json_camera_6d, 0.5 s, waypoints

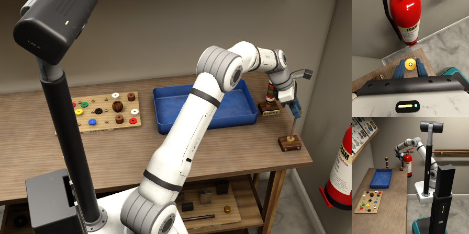R 426 -21 1433, 50 70 50, -23 67 -71, 30. Base. Camera 1138, -2 -74 -68
{"arm": {"position": [0.426, -0.021, 1.433], "rotation": [0.835, -0.235, -0.497, -0.232, 0.669, -0.706], "gripper": 0.030}, "base": [0.000, 0.000, 0.000]}

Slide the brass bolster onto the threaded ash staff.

{"arm": {"position": [0.428, 0.045, 1.494], "rotation": [0.842, -0.235, -0.485, -0.226, 0.663, -0.714], "gripper": 0.000}, "base": [0.001, 0.000, 0.000]}
